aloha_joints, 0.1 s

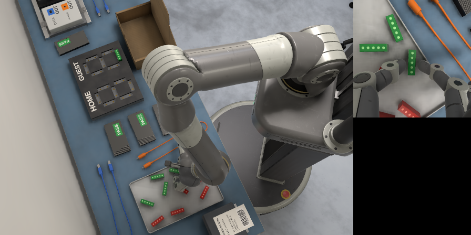R joints -28 68 28 128 -140 59 -123, 337 280 33, 38 -3 -92, 3 -100 5, 20, tips 0 -23 176, 30 125 157, 0 20 178, -30 118 163. Torso joints 943. Camera 285 505 1365, 8 -30 -95, -97 -25 0
[-0.491, 1.184, 0.481, 2.236, -2.448, 1.029, -2.152, 0.13, 0.000, -0.023, 0.176, 0.030, 0.125, 0.157, 0.000, 0.020, 0.178, -0.030, 0.118, 0.163, 0.943]

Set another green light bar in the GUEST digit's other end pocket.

[-0.491, 1.184, 0.481, 2.235, -2.447, 1.028, -2.152, 0.08, 0.000, -0.018, 0.176, 0.030, 0.124, 0.158, 0.000, 0.016, 0.178, -0.030, 0.125, 0.157, 0.943]
